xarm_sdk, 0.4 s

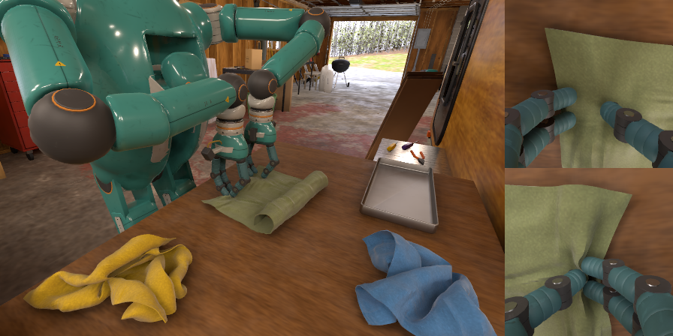R 312 -46 817, -1 0 -100, -100 -1 1, 0, tips 0 -11 145, 12 2 146, -12 2 146. L 316 84 818, 0 0 -100, 100 1 0, 20, tips 0 19 145, 12 -18 147, -12 -19 147. Base. Camera 655 -511 1138, -47 78 -41, 85 53 3
right.set_servo_cartesian([311.6, -45.9, 817.3, 179.7, 0.2, -89.5])
right.set_gripper_position(0)
right.move_thumb(0.0, -11.1, 145.0)
right.move_index(11.5, 1.8, 146.3)
right.move_middle(-11.5, 1.9, 146.5)
left.set_servo_cartesian([315.6, 84.0, 818.2, 179.8, 0.2, 90.6])
left.set_gripper_position(134)
left.move_thumb(0.0, 18.5, 145.3)
left.move_index(11.5, -18.3, 147.0)
left.move_middle(-11.5, -18.6, 147.2)
base.move(0.0, 0.0, 0.0)

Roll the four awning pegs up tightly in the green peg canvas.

right.set_servo_cartesian([312.4, -46.9, 812.3, 179.6, 0.0, -89.5])
right.move_thumb(0.0, 17.6, 128.5)
right.move_index(11.5, -18.2, 134.0)
right.move_middle(-11.5, -18.4, 134.1)
left.set_servo_cartesian([315.7, 85.0, 815.2, 179.7, 0.2, 90.6])
left.move_thumb(0.0, 19.1, 145.3)
left.move_index(11.5, -19.2, 147.0)
left.move_middle(-11.5, -17.7, 147.0)
base.move(0.1, 0.0, 0.0)
